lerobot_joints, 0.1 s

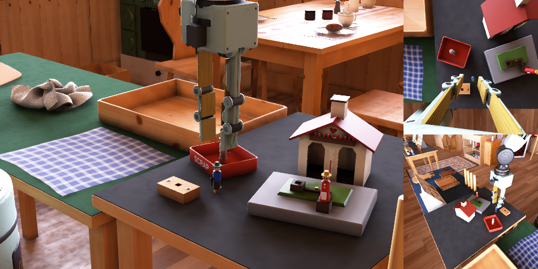R joints 8 14 134 2 31 -32, 517 -64 119, 1 2 -100, 37 -93 -1, 48. Torso joints 38. Base. Camera 167 -1098 517, 28 90 -35, 96 -29 0
{"j1.pos": 8.2, "j2.pos": 14.4, "j3.pos": 134.1, "j4.pos": 2.2, "j5.pos": 31.2, "j6.pos": -31.8, "grip.pos": 27, "t1.pos": 37.9, "forward.pos": 0.0, "left.pos": 0.0, "turn_left.pos": 0.0}

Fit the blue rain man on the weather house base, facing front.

{"j1.pos": 8.7, "j2.pos": 15.5, "j3.pos": 135.2, "j4.pos": 0.3, "j5.pos": 29.1, "j6.pos": -28.7, "grip.pos": 27, "t1.pos": 37.7, "forward.pos": -0.1, "left.pos": -0.1, "turn_left.pos": 0.0}
